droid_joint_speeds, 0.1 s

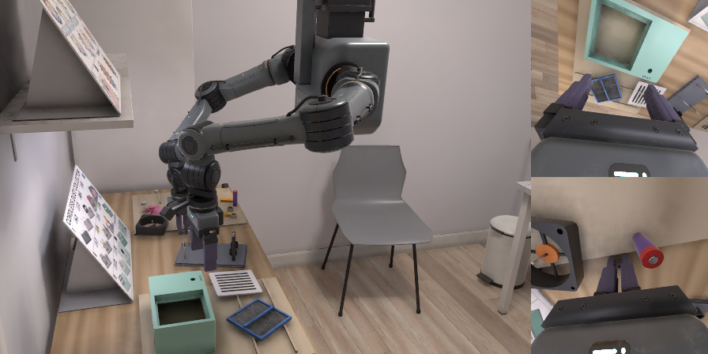R joints 66 27 -103 79 -62 -16 49, 460 -165 834, -1 0 -100, -100 -2 1, 12. L joints 93 61 -106 103 -76 -2 -39, 455 370 1038, 0 0 -100, 17 -98 0, 94. Torso joints 627. Base. Camera 582 1425 1653, -24 -90 -36, -97 24 2

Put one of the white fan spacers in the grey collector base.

[0.19, 0.07, -0.08, 0.22, -0.09, 0.07, 0.18, 1.00, -0.05, -0.02, -0.02, -0.04, 0.06, -0.03, -0.01, 0.00, 0.026, 0.000, 0.000, 0.00]
